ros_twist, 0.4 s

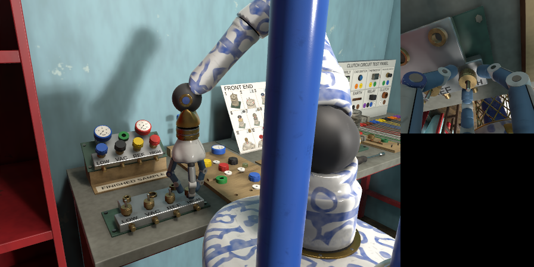R 378 138 36, 0 0 -100, -58 -81 0, 33, tips 0 -24 147, 21 12 146, -22 12 147. Base. Camera -306 328 407, 91 -30 -29, -31 -95 -1

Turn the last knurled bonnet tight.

twist: {linear: {x: 0.001, y: 0.000, z: 0.000}, angular: {x: 0.00, y: 0.00, z: 0.01}}
gripper: {position: 0.024}
thumb: {thumb_x: 0.000, thumb_y: 0.013, thumb_z: 0.000}
index: {index_x: -0.010, index_y: -0.005, index_z: 0.000}
middle: {middle_x: 0.012, middle_y: -0.006, middle_z: 0.000}
cmd_vel: {linear: {x: 0.000, y: 0.000}, angular: {z: 0.000}}
